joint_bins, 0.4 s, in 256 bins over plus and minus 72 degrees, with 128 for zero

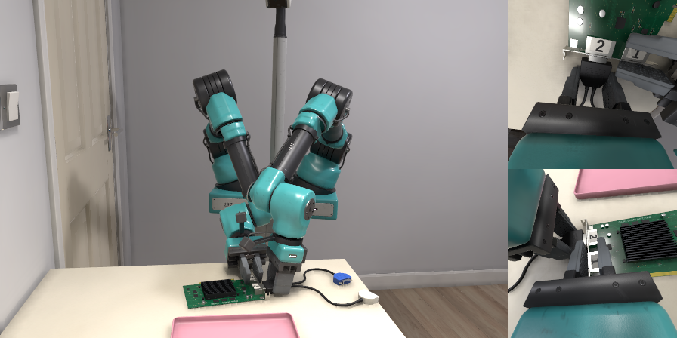R joints -16 64 99 4 -44 157, 760 4 26, 85 35 -38, 38 -93 0, 18. L joints -13 65 70 -17 44 136, 774 65 17, 7 -15 -99, -93 -37 0, 39. Camera 1699 111 486, -97 -11 -21, -12 99 2

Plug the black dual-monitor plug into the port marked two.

129 128 129 124 129 129 0 127 129 126 128 129 128 78
